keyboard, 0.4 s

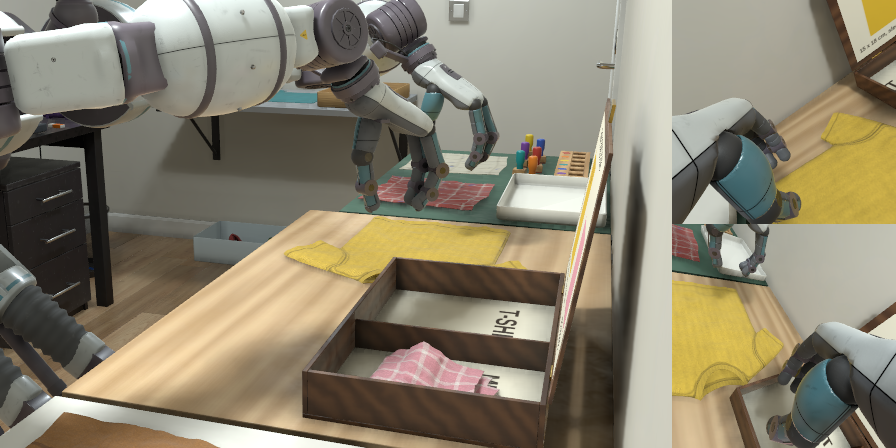R 81 272 1118, -1 100 1, 91 1 41, 43, tips 21 26 153, 30 90 154, 6 90 155. L 204 274 1411, 0 100 -1, -93 0 37, 44, tips 21 -26 153, 30 -90 155, 6 -90 154. Base. Camera 438, 0 27 96, 100 0 0

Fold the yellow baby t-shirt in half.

R> d24 f14 w37 e10 L> d17 f18 w23 q1
